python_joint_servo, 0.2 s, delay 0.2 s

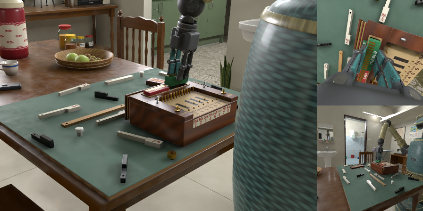R joints 157 29 17 127 127 40 137, 607 -228 164, 14 4 -99, -99 1 -14, 29. Torso joints 507. Base. Camera -169 682 508, 64 -68 -36, -72 -70 3
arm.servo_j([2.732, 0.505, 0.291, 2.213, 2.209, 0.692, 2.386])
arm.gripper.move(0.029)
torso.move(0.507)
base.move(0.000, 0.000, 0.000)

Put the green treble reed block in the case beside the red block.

arm.servo_j([2.729, 0.503, 0.290, 2.213, 2.206, 0.687, 2.388])
arm.gripper.move(0.024)
